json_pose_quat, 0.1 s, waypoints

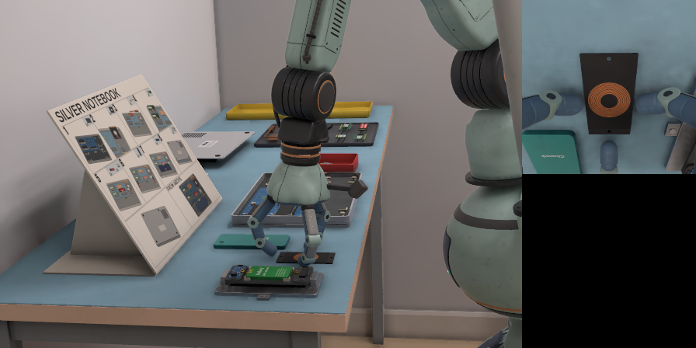R 247 243 6, 10 1 -100, 36 93 5, 55, tips 0 -35 136, 31 18 136, -31 18 137. Base. Camera -124 1361 435, 34 -91 -24, -94 -34 -5
{"arm": {"position": [0.247, 0.243, 0.006], "rotation": [0.047, 0.185, 0.981, 0.016], "gripper": 0.055, "thumb": [0.000, -0.035, 0.136], "index": [0.031, 0.018, 0.136], "middle": [-0.031, 0.018, 0.137]}, "base": [0.000, 0.000, 0.000]}

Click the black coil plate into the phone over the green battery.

{"arm": {"position": [0.247, 0.243, 0.000], "rotation": [0.048, 0.192, 0.980, 0.016], "gripper": 0.040, "thumb": [0.000, -0.029, 0.134], "index": [0.022, 0.013, 0.133], "middle": [-0.022, 0.013, 0.133]}}
